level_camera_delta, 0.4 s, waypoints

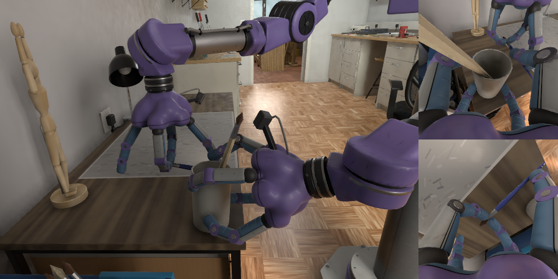R -113 297 548, -1 100 -4, -5 -4 -100, 7, tips 0 -13 162, 117 0 176, 0 13 162, -116 0 177. L -9 287 420, -82 37 43, 9 -66 75, 105, tips 0 73 179, 51 0 178, 2 -51 178, -55 2 179. Camera 361, -2 39 92, 100 6 0

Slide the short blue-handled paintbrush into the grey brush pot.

R490442468473461509493t500504497i500500500m500493495r500500499 L500500500500500500497t500500500i498500499m498503499r506498499
